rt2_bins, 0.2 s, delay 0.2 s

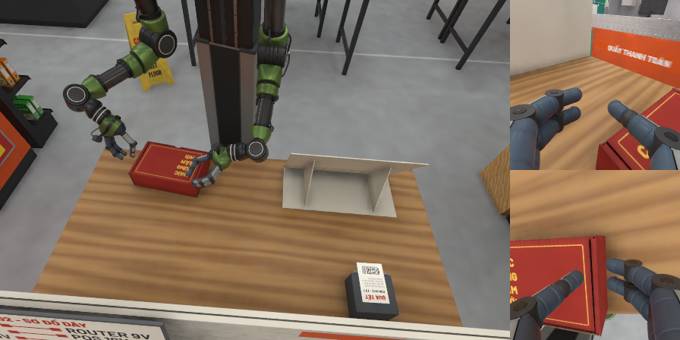R 386 -201 133, 16 27 -95, 18 -95 -24, 24, tips 0 -21 145, 12 20 147, -12 20 147. L 398 78 144, 83 -51 -21, -52 -85 -2, 28, tips 0 23 145, 12 -22 147, -12 -23 146. Base. Camera 878 457 955, -57 -19 -80, -35 94 2

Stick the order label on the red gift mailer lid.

0 128 128 128 128 128 128 207 128 128 128 128 128 128 128 128 128 145 154 125 154 139 124 203 128 131 129 128 126 129 128 126 129 128 128 128
